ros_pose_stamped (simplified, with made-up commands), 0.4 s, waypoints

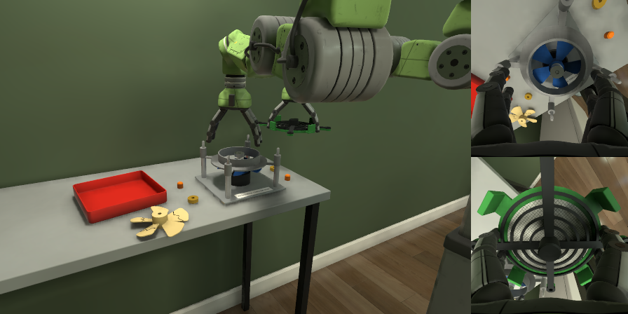R 556 -225 970, 0 0 -100, -76 -65 0, 126, tips 18 -80 142, 18 81 142, -18 82 141, -18 -82 141. L 537 37 970, 1 0 -100, -72 -69 0, 126, tips 18 74 147, 18 -72 147, -18 -72 147, -18 72 147. Base. Camera -171 519 1205, 78 -54 -32, -56 -83 2
right_pose: {position: {x: 0.5556, y: -0.2252, z: 0.9695}, orientation: {x: -0.909, y: 0.417, z: 0.000, w: 0.001}}
right_gripper: {position: 0.1261}
right_thumb: {thumb_x: 0.0180, thumb_y: -0.0804, thumb_z: 0.1420}
right_index: {index_x: 0.0184, index_y: 0.0815, index_z: 0.1420}
right_middle: {middle_x: -0.0184, middle_y: 0.0818, middle_z: 0.1415}
right_ring: {ring_x: -0.0184, ring_y: -0.0816, ring_z: 0.1412}
left_pose: {position: {x: 0.5366, y: 0.0365, z: 0.9696}, orientation: {x: -0.920, y: 0.393, z: -0.003, w: 0.001}}
left_gripper: {position: 0.1261}
left_thumb: {thumb_x: 0.0183, thumb_y: 0.0739, thumb_z: 0.1466}
left_index: {index_x: 0.0184, index_y: -0.0725, index_z: 0.1473}
left_middle: {middle_x: -0.0184, middle_y: -0.0725, middle_z: 0.1473}
left_ring: {ring_x: -0.0184, ring_y: 0.0724, ring_z: 0.1473}
base: {forward: 0.0000, left: 0.0000, turn_left: 0.000}

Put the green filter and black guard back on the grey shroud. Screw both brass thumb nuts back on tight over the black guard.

right_pose: {position: {x: 0.5556, y: -0.2249, z: 0.9700}, orientation: {x: -0.909, y: 0.417, z: 0.000, w: 0.001}}
right_thumb: {thumb_x: 0.0171, thumb_y: -0.0606, thumb_z: 0.1481}
right_index: {index_x: 0.0194, index_y: 0.0565, index_z: 0.1500}
right_middle: {middle_x: -0.0174, middle_y: 0.0569, middle_z: 0.1495}
right_ring: {ring_x: -0.0174, ring_y: -0.0626, ring_z: 0.1482}
left_pose: {position: {x: 0.5510, y: 0.0620, z: 0.9761}, orientation: {x: -0.949, y: 0.314, z: 0.002, w: -0.001}}
left_gripper: {position: 0.1055}
left_thumb: {thumb_x: 0.0183, thumb_y: 0.0595, thumb_z: 0.1469}
left_index: {index_x: 0.0184, index_y: -0.0605, index_z: 0.1470}
left_middle: {middle_x: -0.0184, middle_y: -0.0605, middle_z: 0.1470}
left_ring: {ring_x: -0.0184, ring_y: 0.0610, ring_z: 0.1470}
base: {forward: -0.0001, left: 0.0000, turn_left: 0.000}
